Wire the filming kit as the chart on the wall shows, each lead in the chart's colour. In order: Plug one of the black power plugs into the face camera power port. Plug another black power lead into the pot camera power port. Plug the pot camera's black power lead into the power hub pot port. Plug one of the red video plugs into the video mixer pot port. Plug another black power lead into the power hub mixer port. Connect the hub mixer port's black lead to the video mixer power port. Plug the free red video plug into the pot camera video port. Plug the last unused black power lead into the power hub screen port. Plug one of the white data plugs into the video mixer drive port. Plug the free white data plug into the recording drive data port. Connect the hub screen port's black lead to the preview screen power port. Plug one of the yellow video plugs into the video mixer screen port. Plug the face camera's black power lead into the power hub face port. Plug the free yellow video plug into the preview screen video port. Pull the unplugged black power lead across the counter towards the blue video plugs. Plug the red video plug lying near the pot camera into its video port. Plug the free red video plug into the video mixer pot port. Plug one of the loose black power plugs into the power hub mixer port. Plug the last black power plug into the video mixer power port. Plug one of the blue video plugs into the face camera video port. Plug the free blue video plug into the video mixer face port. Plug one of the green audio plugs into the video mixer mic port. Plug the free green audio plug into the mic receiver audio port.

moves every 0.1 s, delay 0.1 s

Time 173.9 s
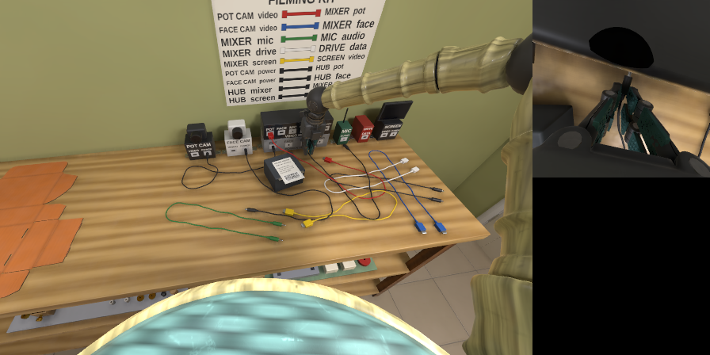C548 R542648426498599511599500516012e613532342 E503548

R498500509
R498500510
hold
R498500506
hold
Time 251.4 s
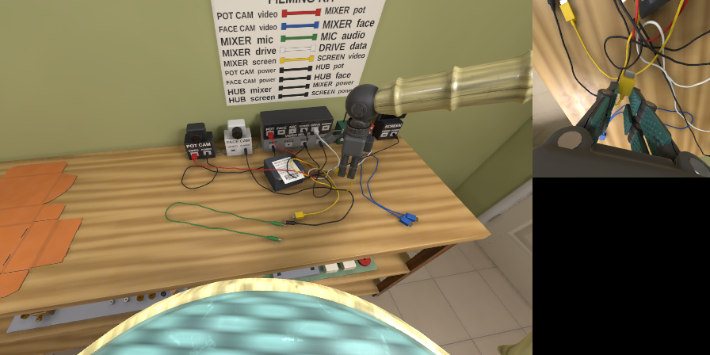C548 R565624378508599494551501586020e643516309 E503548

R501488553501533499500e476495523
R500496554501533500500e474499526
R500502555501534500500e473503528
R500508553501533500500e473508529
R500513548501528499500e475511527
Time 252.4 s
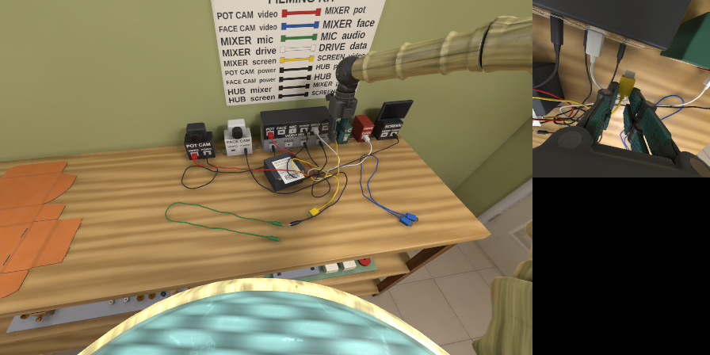C548 R565629421502599489599500516020e621523333 E503548

hold
hold
hold
hold
R496499505
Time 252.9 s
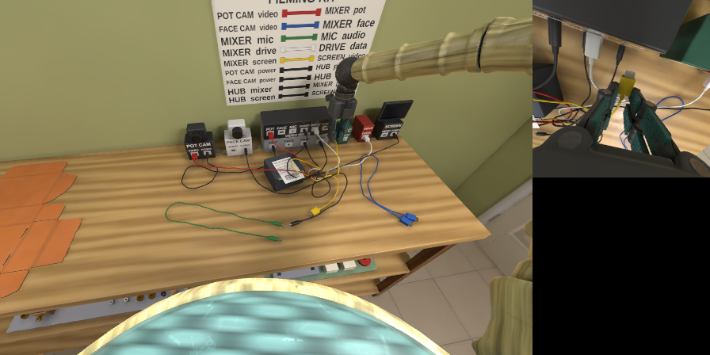C548 R565629421502599490599500516020e621523333 E503548

R493499510
R493499512501500500500
R495499511
R497499509
R498500507
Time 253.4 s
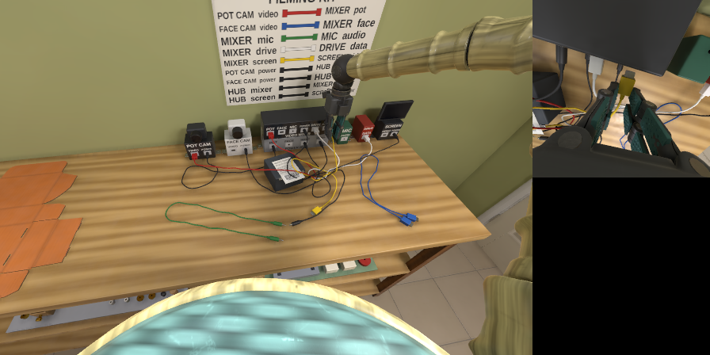C548 R563629427502600490599500516020e617524336 E503548

R498500506
R498500505
R499499504
R499499504
R499499505
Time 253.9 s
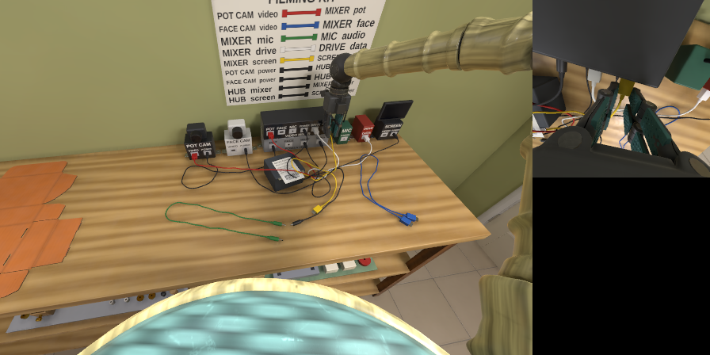C548 R562629429502599490599500516020e615525338 E503548

R499499506
R499499508
R499499509
R499499510e499505503
R499499508
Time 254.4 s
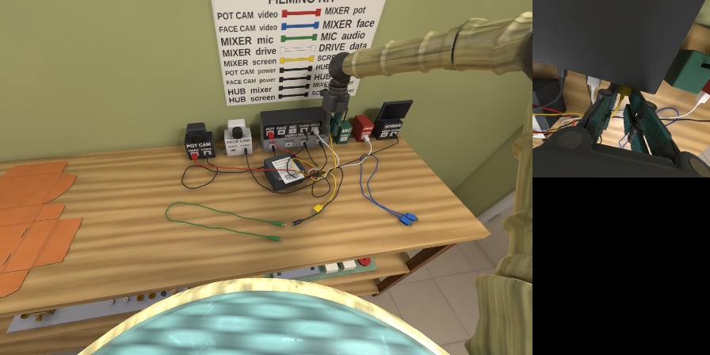C548 R562629431502599488599500516020e614526340 E503548

R499499508
hold
hold
R500499504
R500499500
R500499499
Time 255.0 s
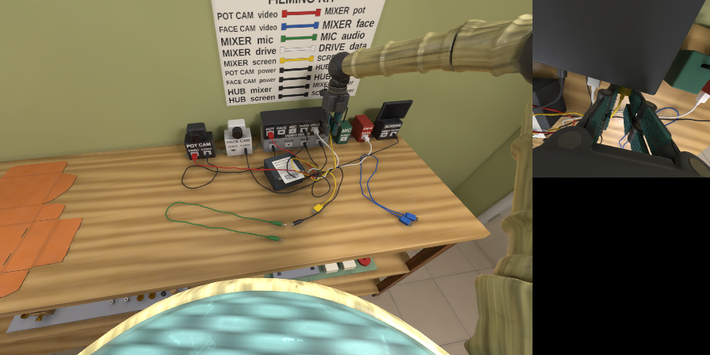C548 R562629431502599489599500516020e614526339 E503548

R500499498
hold
R501499498
hold
hold
R500499499500500500500
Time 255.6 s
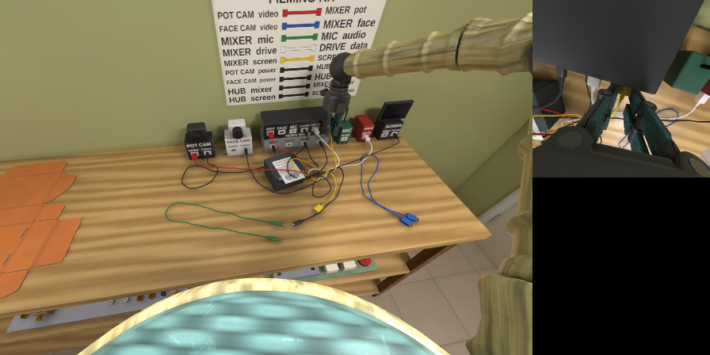C548 R562629431501600491599500517020e615525338 E503548

hold
R500499499
hold
R500499499
hold
hold
hold
R500499499500500500522
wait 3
